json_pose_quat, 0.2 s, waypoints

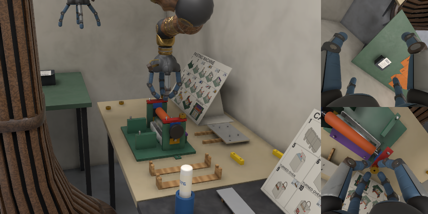R 487 -74 159, 0 0 -100, 12 99 0, 36, tips 0 -28 179, 27 0 179, 0 28 179, -28 0 179. L 204 661 382, 0 0 -100, 0 -100 0, 195, tips 0 110 179, 110 0 179, 0 -110 179, -110 0 179. Base. Camera 51 -1338 605, 30 89 -35, 95 -31 2
{"right": {"position": [0.487, -0.074, 0.159], "rotation": [0.002, 0.060, 0.998, -0.001], "gripper": 0.036, "thumb": [0.000, -0.028, 0.179], "index": [0.027, 0.000, 0.179], "middle": [0.000, 0.028, 0.179], "ring": [-0.028, 0.000, 0.179]}, "left": {"position": [0.204, 0.661, 0.382], "rotation": [0.001, 1.000, 0.000, -0.001], "gripper": 0.195, "thumb": [0.000, 0.110, 0.179], "index": [0.110, 0.000, 0.179], "middle": [0.000, -0.110, 0.179], "ring": [-0.110, 0.000, 0.179]}, "base": [0.000, 0.000, 0.000]}

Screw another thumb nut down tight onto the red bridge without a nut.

{"right": {"position": [0.487, -0.073, 0.160], "rotation": [0.002, -0.161, 0.987, -0.001], "thumb": [0.000, -0.027, 0.179], "ring": [-0.029, 0.000, 0.179]}}
